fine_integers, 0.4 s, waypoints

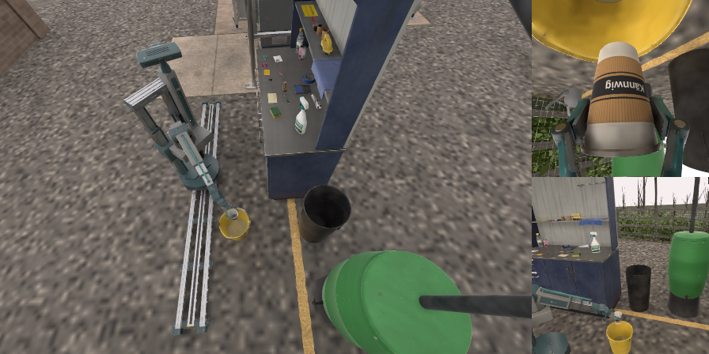R 715 -205 417, 68 -6 -73, 9 100 0, 73. Base. Camera 1321 -501 2069, -32 40 -86, 81 59 -2
71536,-20539,41749,1050,23838,-405,7275,0,0,0

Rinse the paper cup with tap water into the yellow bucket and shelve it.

71502,-20580,41730,931,23832,-351,7180,-1108,1418,-130
